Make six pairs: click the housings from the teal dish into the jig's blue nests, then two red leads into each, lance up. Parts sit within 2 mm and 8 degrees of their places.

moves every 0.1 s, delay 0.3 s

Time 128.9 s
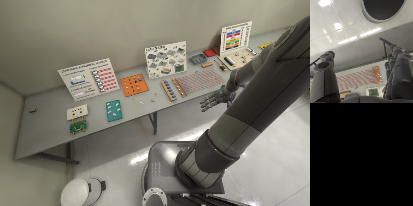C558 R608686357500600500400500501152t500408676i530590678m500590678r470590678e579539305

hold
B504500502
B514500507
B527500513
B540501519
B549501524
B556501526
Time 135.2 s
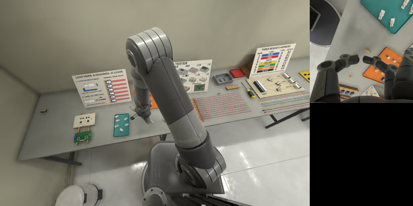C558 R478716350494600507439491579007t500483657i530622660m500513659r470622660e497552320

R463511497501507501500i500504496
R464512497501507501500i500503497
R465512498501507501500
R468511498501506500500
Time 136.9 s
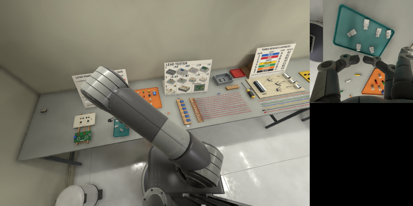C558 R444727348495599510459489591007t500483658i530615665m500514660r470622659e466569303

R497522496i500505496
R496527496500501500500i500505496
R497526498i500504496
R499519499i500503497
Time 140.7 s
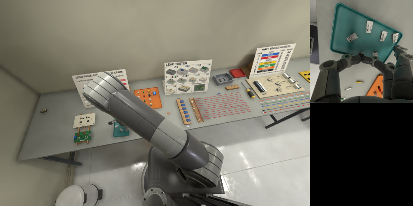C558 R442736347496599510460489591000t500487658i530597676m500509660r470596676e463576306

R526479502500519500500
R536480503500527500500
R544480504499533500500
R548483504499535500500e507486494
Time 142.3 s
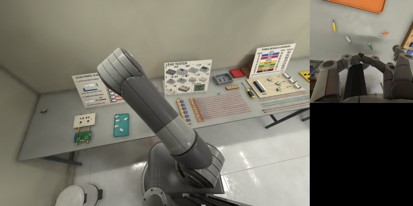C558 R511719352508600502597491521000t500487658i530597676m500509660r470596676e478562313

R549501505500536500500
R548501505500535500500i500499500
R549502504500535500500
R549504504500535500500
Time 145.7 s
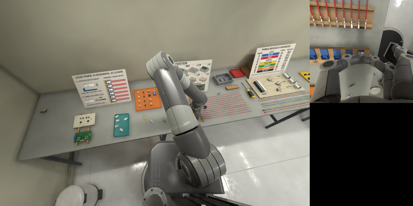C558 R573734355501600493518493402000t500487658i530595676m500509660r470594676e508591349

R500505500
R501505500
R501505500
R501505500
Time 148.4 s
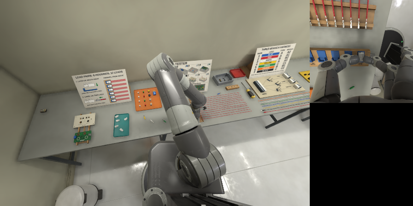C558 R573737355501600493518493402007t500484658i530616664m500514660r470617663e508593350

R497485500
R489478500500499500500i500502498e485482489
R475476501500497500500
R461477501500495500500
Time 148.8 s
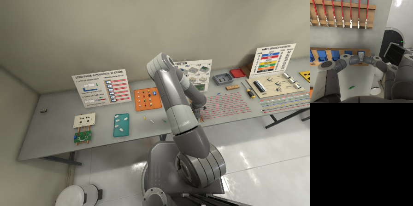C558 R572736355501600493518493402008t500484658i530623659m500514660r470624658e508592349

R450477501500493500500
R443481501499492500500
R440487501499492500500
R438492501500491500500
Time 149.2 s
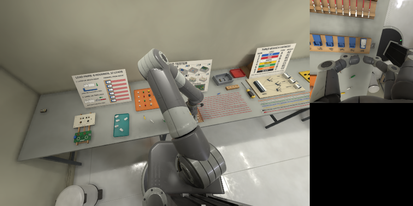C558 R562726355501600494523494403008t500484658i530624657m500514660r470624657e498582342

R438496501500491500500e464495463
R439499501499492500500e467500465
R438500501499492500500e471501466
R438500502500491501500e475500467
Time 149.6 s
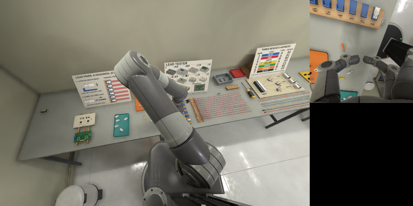C558 R536719356503600494535493407008t500484658i530624657m500514660r470624657e481574325

R438500501500491501500e477503468
R438500501500492501500
R439501502500492500500
R439501501500492500500
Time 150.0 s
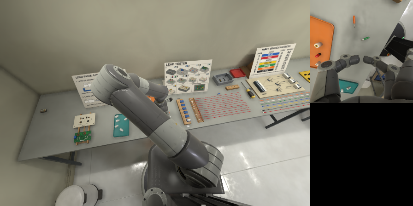C558 R508719357504600494547493412008t500484658i530624657m500514660r470624657e467574310

R438502501500491501500
R438506501500491501500
R440510502501492501500
R443515502501492501500
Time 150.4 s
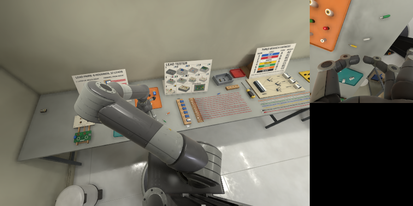C558 R480719357505600494558492419008t500484658i530624657m500514660r470624657e458578297

R447519501500493501500
R456520501500494501500
R467516501500495501500
R480510500
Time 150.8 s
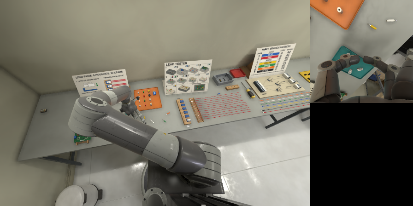C558 R453723358505600495568493427008t500484658i530624657m500514660r470624657e452586290

R493504500
hold
hold
hold
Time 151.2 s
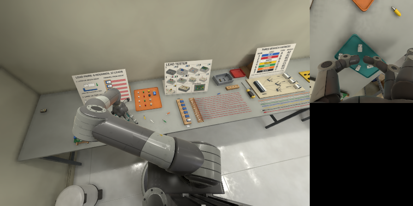C558 R438730358506600495573492432008t500484658i530624657m500514660r470624657e449596289

hold
hold
hold
R502509501e498509499
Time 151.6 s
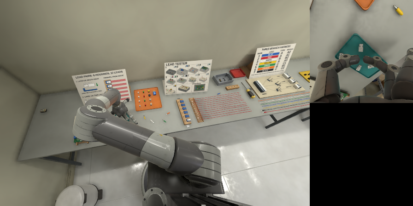C558 R437731359505600495573493432008t500484658i530624657m500514660r470624657e449596290

R504518502500501500500e498516504
R504522502
R503519502501501500500
R503515501
R501509500
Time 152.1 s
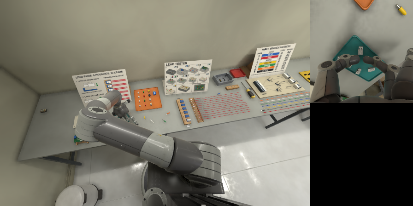C558 R439736359505600495572493431008t500484658i530624657m500514660r470624657e449600290

R500504500
R500501500
hold
R500500500
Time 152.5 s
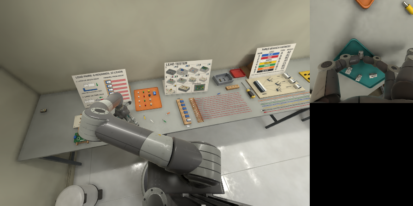C558 R439742359506600495572493431008t500484658i530624657m500514660r470624657e449605292

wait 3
Rt500505500m500495500
hold
Rt500505500m500495500
Rt500504500m500495500
Rt500500499m500498499
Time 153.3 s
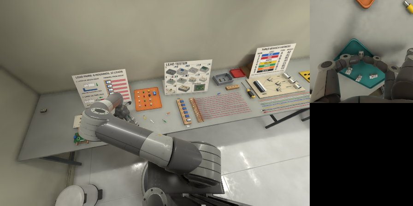C558 R439742359505600496572493431006t500484658i530624657m500514660r470624657e448605292

Rt500502498i500496503m500494496r500497503
Rt500505496i500493506m500490493r500494505
Rt500506496i500493506m500489493r500493506
Rt500507496i500492506m500488493r500492506
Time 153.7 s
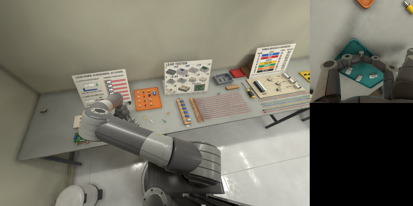C558 R439742360505600496572493431000t500488659i530624657m500510661r470624657e448605292

Ri500492506r500492506
R500497500i500492506r500492506
R500492500i500492505r500492505
R500489500i500492505r500492505
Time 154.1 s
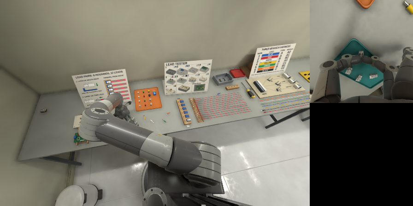C558 R439742360505600496572493431000t500487658i530617663m500510660r470618663e448605292

R501488500i500492505r500492505
R501490500i500492504r500492505
R500495500i500494503r500492504
Ri500496502r500493504
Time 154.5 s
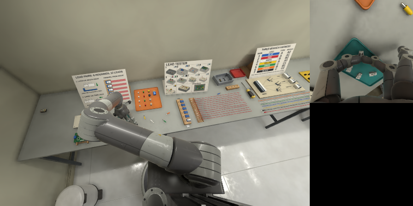C558 R439739360505600496572493431000t500487658i530607670m500510660r470608669e449602291

Ri500496502r500494503
hold
hold
hold
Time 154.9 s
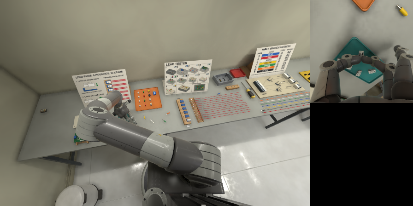C558 R439736360505600496572493431000t500487658i530599674m500510660r470599675e449600291

hold
R502489500500499500500
R507479500500497500500
R519475500500490500500
R534476501499481500500
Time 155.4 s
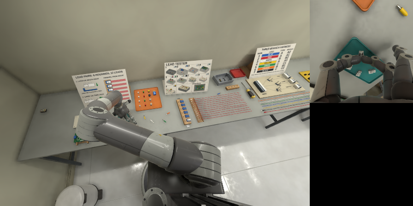C558 R439736359506600496572493431000t500487658i530596676m500510660r470595676e449601291

R547477502499474500500
R556479503500470500500
R561485502500467500500
R563490502499466499500
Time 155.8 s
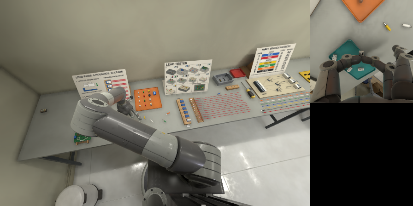C558 R450725360506600497585493448000t500487658i530596676m500510660r470595676e452589291

R564495503499466499500
R562498502500466499500
R557499502500469500500
R552499502499472500500
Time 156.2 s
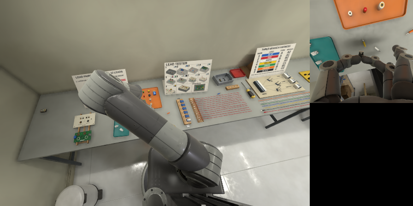C558 R477719361507600500600493497000t500487658i530596676m500510660r470595676e464571302

R548499502500474499500
R545500501500475499500e542489524
R544500501500476500500e546491523
R544500502499477500500e552492523
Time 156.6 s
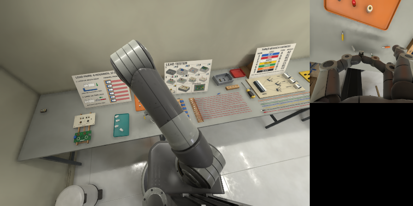C558 R502719362506600503590493543000t500487658i530596676m500510660r470595676e485560319

R545500502499477500500e555493520
R545500501500477500500e555495516
R545501501500476500500
R546503502500475500500
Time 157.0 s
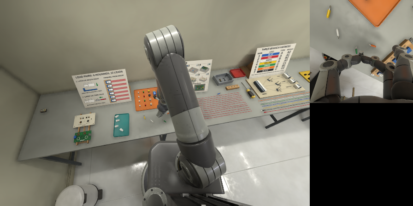C558 R522719363505600505567493573000t500487658i530596676m500510660r470595676e507556329

R547505502500475500500
R549509502500474500500
R551513502500473500500
R548516502500475501500
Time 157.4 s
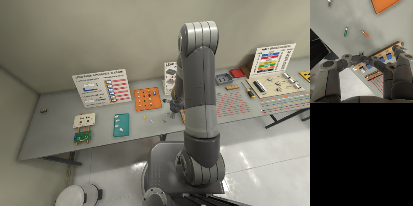C558 R543720363503600507534493594000t500487658i530596676m500510660r470595676e532554336

R542516501500478501500
R530517501500484500500
R516519501500491500500
R507515500
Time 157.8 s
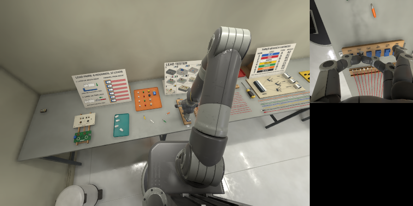C558 R564726364499600507495493600000t500487658i530596676m500510660r470595676e558559338

R502507500
hold
hold
hold
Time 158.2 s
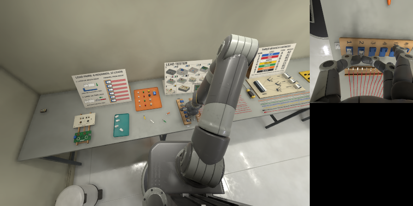C558 R571733364498600506482493598000t500487658i530596676m500510660r470595676e569567339

R500500500500499499500
hold
R500499500500500500500
hold
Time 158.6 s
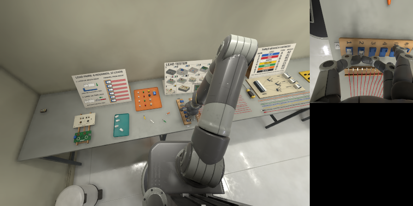C558 R571733364498600507482493598000t500487658i530596676m500510660r470595676e569567340

hold
R500501500
R500502501
R501503501
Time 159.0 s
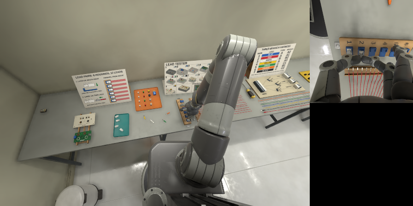C558 R571733364499600507482493598000t500487658i530596676m500510660r470595676e568567340

R501504501
R501505500
R500506500
R500506500
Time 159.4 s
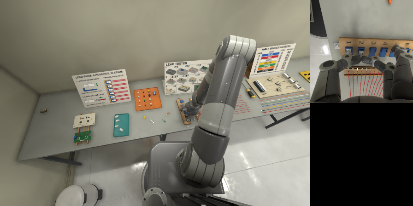C558 R571734364499600506482493598000t500487658i530596676m500510660r470595676e568568340

R500505500
R500504500
R500505500
R500506499
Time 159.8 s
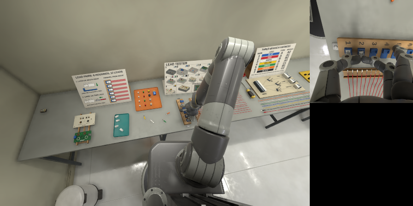C558 R571736364499600506482493598000t500487658i530596676m500510660r470595676e569570341

hold
R500506500
hold
hold
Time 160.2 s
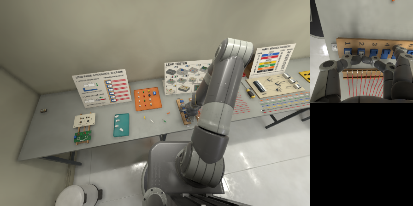C558 R571737365499600507482493598000t500487658i530596676m500510660r470595676e569571342

R501503500
R501500500
R502499500
R502499500
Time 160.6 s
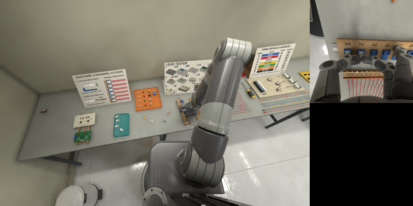C558 R571737365499600506481494598000t500487658i530596676m500510660r470595676e569571342

hold
R502499500
hold
hold
R500500500
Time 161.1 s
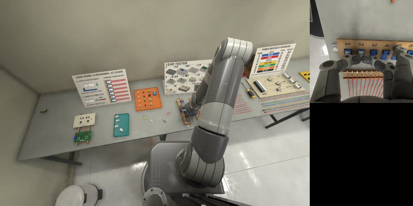C558 R571737364499600506482494598000t500487658i530596676m500510661r470595676e569571342

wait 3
Rt500505497i500499500m500493496
Rt500501499i500499500m500499499
Rt500499500i500501500m500501500
Rt500497500i500501500m500503500
Rt500496500m500504500
hold
Rt500497500
hold
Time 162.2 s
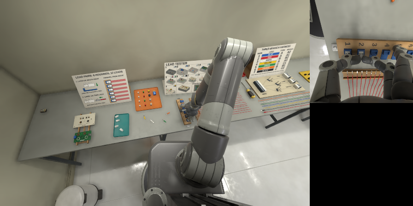C558 R571737365499600506482493598002t500486658i530596676m500511661r470595676e569571342

Rt500499500
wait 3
R500496500
R499486500
R492477500500499500500t500501500i500513493r500513493
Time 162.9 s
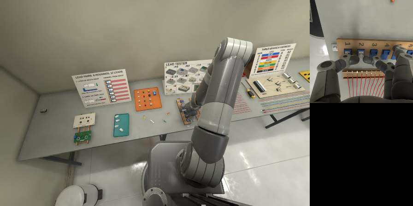C558 R571737365499600506482493598008t500483658i530596676m500514661r470595676e569571342

R478475500500497500500i500520488r500519490
R463476500500496500500i500520487r500523486
R451477501500495500500i500513490
R443479501500494500500i500510492r500509492
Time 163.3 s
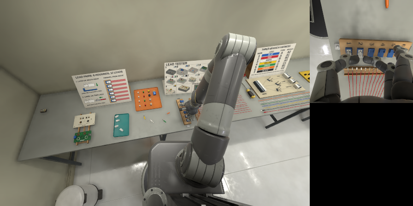C558 R568730365499600507481493598008t500483658i530602673m500514661r470601673e566566340

R440485500500494500500i500508494r500507494
R439492501499494500500
R438496501499493500500
R437498501500493500500r500501499
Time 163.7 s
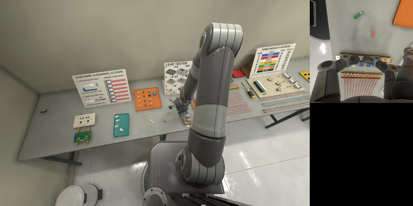C558 R545720365498600507473492596007t500484658i530621660m500514661r470620661e549556337

R437500500500494500500i500502498
R437500500500493501500i500502498
R438500501500493501500
R438500501500494500500
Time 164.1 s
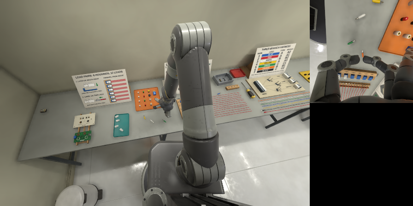C558 R517719365498600506463493593007t500484658i530623659m500514661r470624657e527554335

R438500501500494500500i500503497
R437500501500493500500
R438500501501493501500
R438500500501493501500
